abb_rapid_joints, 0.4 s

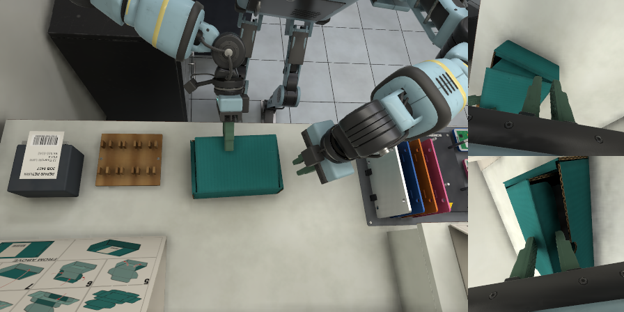R joints 138 45 -107 126 48 -67 -6, 562 -152 92, 70 12 -70, -69 -12 -71, 28. L joints 139 11 -99 66 112 -80 -13, 613 14 133, 3 -21 -98, 91 40 -6, 14. Torso joints 306. Base. Camera 815 -180 724, -33 7 -94, -9 99 10
T_ROB_R: MoveAbsJ [138.1,45.2,-106.9,126.2,48.4,-67.4,-6.3], vmax, fine, tool0;
T_ROB_R: g_MoveTo 28.4;
T_ROB_L: MoveAbsJ [138.8,11.2,-98.9,65.9,111.8,-80.3,-12.6], vmax, fine, tool0;
T_ROB_L: g_MoveTo 14.3;
Set_torso [306.4];
Set_base [0.0,0.0,0.0];

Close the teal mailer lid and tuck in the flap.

T_ROB_R: MoveAbsJ [139.8,42.2,-102.7,116.2,71.4,-70.3,-22.4], vmax, fine, tool0;
T_ROB_R: g_MoveTo 31.8;
T_ROB_L: MoveAbsJ [139.0,11.2,-99.0,65.9,111.7,-80.2,-12.4], vmax, fine, tool0;
Set_base [0.1,-0.1,0.0];
